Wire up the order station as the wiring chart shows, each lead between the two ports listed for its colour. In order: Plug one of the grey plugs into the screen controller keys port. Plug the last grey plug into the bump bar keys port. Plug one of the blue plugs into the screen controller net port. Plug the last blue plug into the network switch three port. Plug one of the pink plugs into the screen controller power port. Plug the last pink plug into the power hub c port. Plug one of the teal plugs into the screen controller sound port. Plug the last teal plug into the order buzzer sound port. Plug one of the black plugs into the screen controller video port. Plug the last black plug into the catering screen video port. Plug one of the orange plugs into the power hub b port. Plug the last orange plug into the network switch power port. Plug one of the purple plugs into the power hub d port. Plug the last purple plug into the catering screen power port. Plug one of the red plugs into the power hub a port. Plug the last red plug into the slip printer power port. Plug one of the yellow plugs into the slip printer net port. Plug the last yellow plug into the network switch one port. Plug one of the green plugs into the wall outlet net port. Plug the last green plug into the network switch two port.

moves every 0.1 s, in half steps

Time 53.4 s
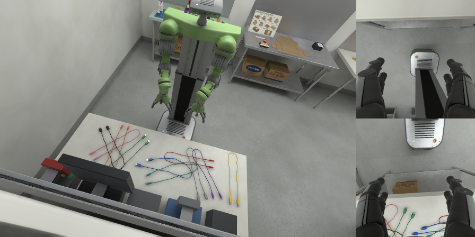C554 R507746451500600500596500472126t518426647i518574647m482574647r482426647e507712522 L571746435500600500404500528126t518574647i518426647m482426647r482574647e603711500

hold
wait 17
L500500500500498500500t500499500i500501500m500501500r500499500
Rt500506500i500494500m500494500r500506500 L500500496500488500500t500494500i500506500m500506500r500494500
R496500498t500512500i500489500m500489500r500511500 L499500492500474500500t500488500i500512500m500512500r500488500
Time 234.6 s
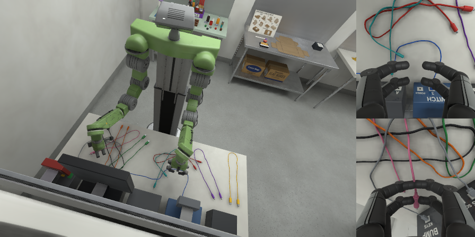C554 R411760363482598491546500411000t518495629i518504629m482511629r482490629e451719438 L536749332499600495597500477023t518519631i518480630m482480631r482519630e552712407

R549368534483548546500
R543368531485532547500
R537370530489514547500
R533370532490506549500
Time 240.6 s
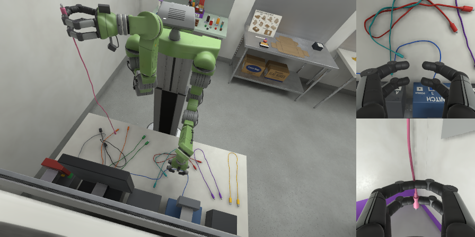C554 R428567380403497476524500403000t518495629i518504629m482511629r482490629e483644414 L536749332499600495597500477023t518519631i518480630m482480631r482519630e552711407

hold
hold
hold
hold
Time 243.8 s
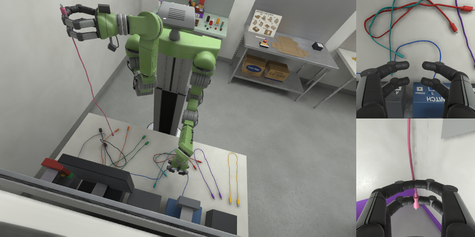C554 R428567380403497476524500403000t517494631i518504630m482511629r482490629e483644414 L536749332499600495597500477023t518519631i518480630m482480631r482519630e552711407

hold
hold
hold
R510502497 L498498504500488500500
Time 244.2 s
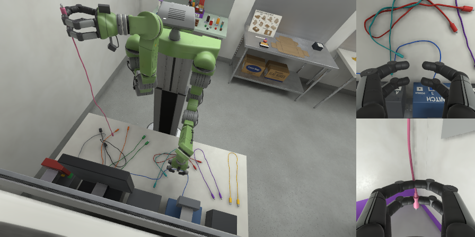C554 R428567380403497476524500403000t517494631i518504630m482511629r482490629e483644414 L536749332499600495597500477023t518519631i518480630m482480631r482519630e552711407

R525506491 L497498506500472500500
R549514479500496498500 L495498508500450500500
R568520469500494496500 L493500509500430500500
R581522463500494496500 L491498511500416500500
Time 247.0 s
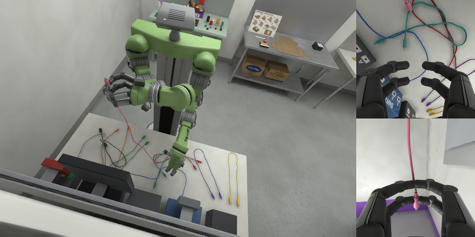C554 R455604353402510516484500401000t517494631i518504630m482511629r482490629e495648398 L533749336503600497561500579023t518519631i518480630m482480631r482519630e549715407

R401518535498530498500
R413548555498528498500
R427576574498526496500
R438592586499524494500
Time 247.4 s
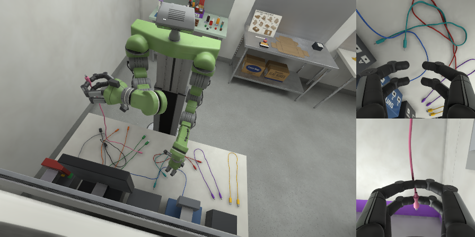C554 R437614364407512535465500406000t517494631i518504630m482511629r482490629e483661395 L533749336504600497561500579023t518519631i518480630m482480631r482519630e549715407

R440594588497524494500
R440598584497522494500
R439602576497520494500
R436608565497508492500
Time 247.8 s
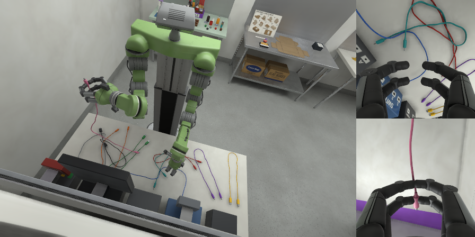C554 R424635381414517548451500413000t517494631i518504630m482511629r482490629e473684399 L533749336503600497561500579023t518519631i518480630m482480631r482519630e549715407

R435614557495492489500 L498498502
R438618551493486489500e467606559 L483496506500498500500
R439618545493484489500 L462494514502494502500
R437618541495484489500 L427494520504490504500
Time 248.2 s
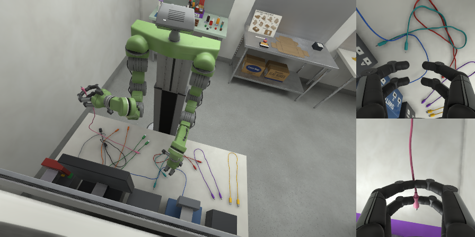C554 R410659391412524540458500409000t518494631i518504630m482511629r482490629e465706412 L529748337503600498559500580023t518519631i518480630m482480631r482519630e548715407

R437618539495484489500t501523479 L398492527505488507500
R439616540495484487500 L380490531505486509500
R443608538497486490500e485542545 L376490532505486511500e459448506
R458580530497490492500 L378490533505486511500
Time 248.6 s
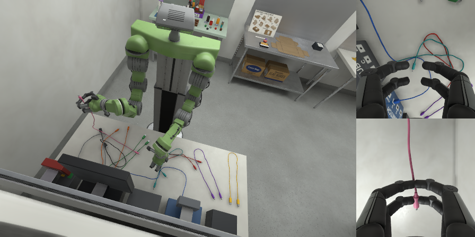C554 R397684399410532530468500405000t518494631i518504630m482511629r482490629e460723428 L505747342498600502552499586023t518519631i518480630m482480631r482519630e540709407

R476550519498492496500 L386490530503486510500
R491526509 L415494523503488508500
L446494514501492506500
L477496508
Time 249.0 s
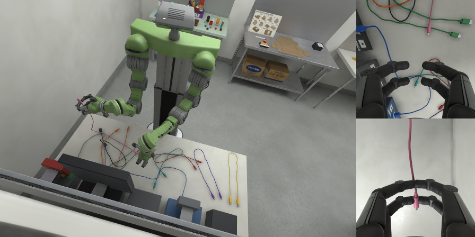C554 R394691401410534526472500404000t518494631i518504630m482511629r482490629e459728434 L486745347493600504544500590023t518519631i518480630m482480631r482519630e532706406

L496498504
L502498502500500502500
L504498502
hold
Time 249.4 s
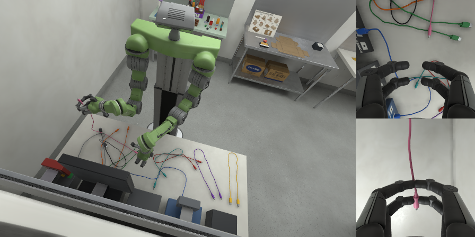C554 R394691401410534527472500404000t518494631i518504630m482511629r482490629e459728434 L485745347492600504544500590023t518519631i518480630m482480631r482519630e532707406

hold
hold
L493508509
L484518520498502498500
L471536539498504496500
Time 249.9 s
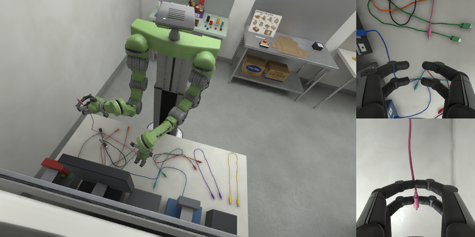C554 R394691401410534527472500404000t518494631i518504630m482511629r482490629e459728434 L483747349493600503544500590023t518519631i518480630m482480631r482519630e531708407

L460548552498506496500
L451560561496506496500
L449560563497506494500
L449562563497506494500
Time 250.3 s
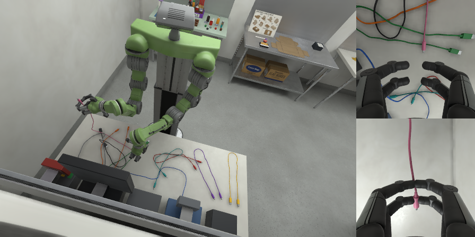C554 R394691401410534527472500404000t518494631i518504630m482511629r482490629e459728434 L474759360497600502548500588023t518519631i518480630m482480631r482519630e527716413

L449562561496506496500
L456564555496506498500
L465562546496504498500
L479556528
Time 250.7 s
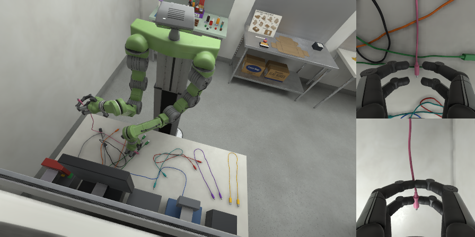C554 R394691401410534527472500404000t518494631i518504630m482511629r482490629e459728434 L464773372501600499551500586023t518519631i518480630m482480631r482519630e523722419

L493546509
L502532502
L504518500
hold
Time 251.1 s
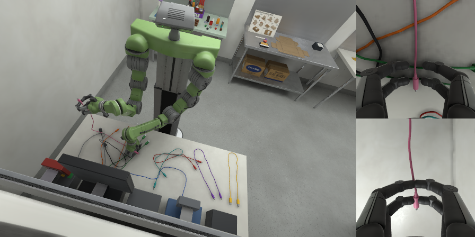C554 R394691401410534527472500404000t518494631i518504630m482511629r482490629e459728434 L463780373501600499551500586023t518519631i518480630m482480631r482519630e523724420

hold
hold
hold
R502498502
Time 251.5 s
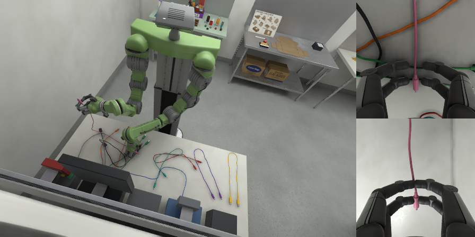C554 R394691401410534527472500404000t518494631i518504630m482511629r482490629e459728434 L463781373501600499551500586023t518519631i518480630m482480630r482519630e524724420

hold
Lt500497500i500503500m500503500r500497500
Lt500495500i500505500m500505500r500495500
Lt500495500
Lt500496500i500505500m500505500r500495500
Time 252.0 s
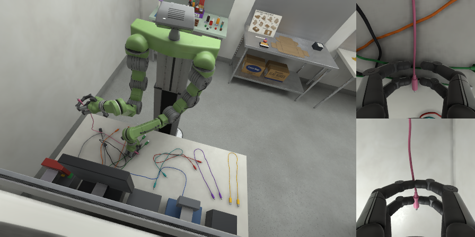C554 R394691401410534527472500404000t518494631i518504630m482511629r482490629e459728434 L463781373501600499551500586015t518515631i518484630m482484631r482515631e524724420

Lt500497500i500505500m500505500r500495500
Lt500497500i500505500m500505500r500495500
Lt500497500i500505500m500501500r500498500
Lt500496500i500505500m500499500r500500499
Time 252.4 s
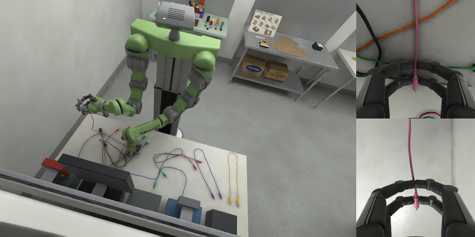C554 R394691401410534527472500404000t518494631i518504630m482511629r482490629e459728434 L463780373501600499551500586006t518511631i518490630m482487631r482513631e524724420

Lt500496499i500505500r500500499
Lt500496499i500505500
Lt500496500i500505500
Lt500495500i500506500
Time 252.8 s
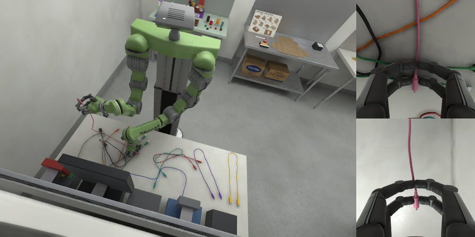C554 R394691401410534527472500404000t518494631i518504630m482511629r482490629e459728434 L463781373501600499551500586000t518509632i518493631m482486631r482513630e524724420

Lt500497499i500501499
Lt500490492i500516489m500515492r500486492
Lt500481483i500528475m500527480r500473480
Lt500476477i500535465m500534470r500467471
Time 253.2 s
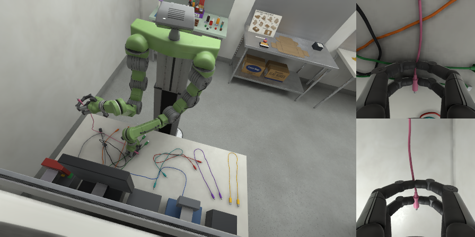C554 R394691401410534527472500404000t518494631i518504630m482511629r482490629e459728434 L463781373501600499551500586000t519507631i518494631m482489630r482511629e524724420

hold
Lt500479481i500531469m500532473r500468474
hold
Lt499479482
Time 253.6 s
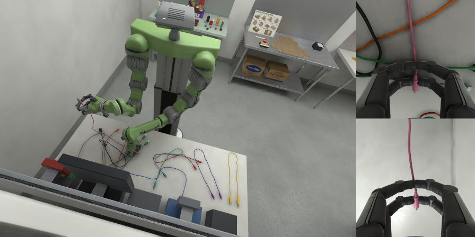C554 R394691401410534527472500404000t518494631i518504630m482511629r482490629e459728434 L463781373501600499551500586000t520505629i518496629m482490629r482511629e524724420

hold
hold
hold
R504498502500498500500
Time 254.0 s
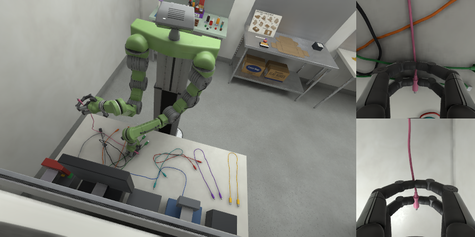C554 R394691401410534527472500404000t518494631i518504630m482511629r482490629e459728434 L463781373501600499551500586000t518505630i518495630m482490629r482510629e524724420

R508500499498496500500 L502490502
R513500495498492498500 L504480500500502500500
R521502488498484496500 L508464499500506498500
R532502483499476494500 L519450496498516498500
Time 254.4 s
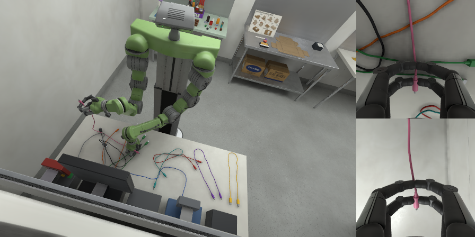C554 R397692399409536518480500402000t518494631i518504630m482511629r482490629e460728435 L464775372502600499554500584000t518505630i518495630m482490629r482510629e524723420

R545502477499466492500 L547448491494540495500
R554504470499458492500e513504510 L578450485491566491500i500533468e542484517
R560506466499454490500e512508503 L595452480489580489500e554484524
R560508464501452490500e510508499 L597454479487582490500e559488529
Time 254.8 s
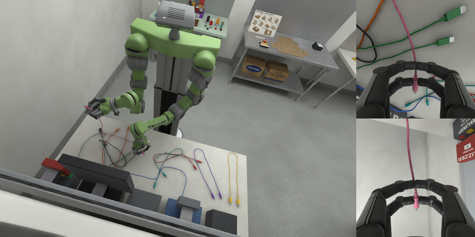C554 R408693391410543490511500401000t518494631i518504630m482511629r482490629e464731438 L479765369504599490587501550000t518505630i518495630m482490629r482510629e532720423

R559508462501452490500 L597456479487582492500t501478480r500468473
R559508462503452490500 L593454478485584492500
R556508464503452488500 L585448477484584496500
R556508464505452489500 L573440478482576498500
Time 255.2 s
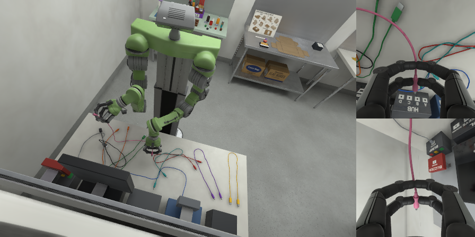C554 R420695382422550461545500410000t518494631i518504630m482511629r482490629e467733440 L498754363496598478600502492000t519506630i518495630m482490629r482510629e546720431

R556506464505452489500 L553420478474544499500
R557506462505450491500 L531400477463512504500
R555508462507450491500 L511386477459496506500
R552508464507452491500 L498384478459492506500t499478480e499484508
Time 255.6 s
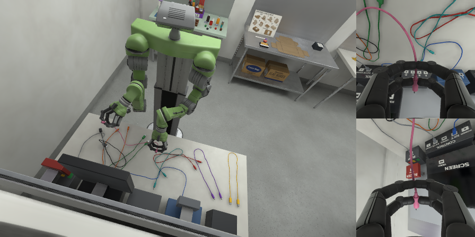C554 R433697373444557440573500432000t518494631i518504630m482511629r482490629e466732441 L503733358491589455598500481000t519506630i518495630m482490629r482510629e551718436

R552506464507454493500 L494382477459490506500e492480501
R550506465509456493500 L494386477461490506500
R544506471509462495500 L494390479463490506500
R533504477506468497500 L494398481465492506500
